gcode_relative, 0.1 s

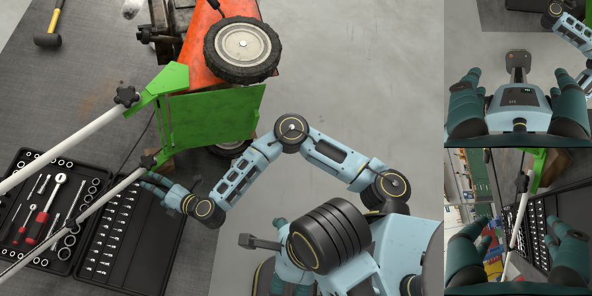R 662 -199 207, 77 -34 -54, -51 17 -84, 92, tips 19 -54 131, 19 54 131, -19 54 131, -19 -55 131. L 349 10 604, 0 0 -100, 0 -100 0, 112, tips 19 66 131, 19 -66 131, -19 -66 131, -19 66 131. Camera 480 112 1205, 1 -44 -90, -98 -17 7

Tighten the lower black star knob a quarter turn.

M2
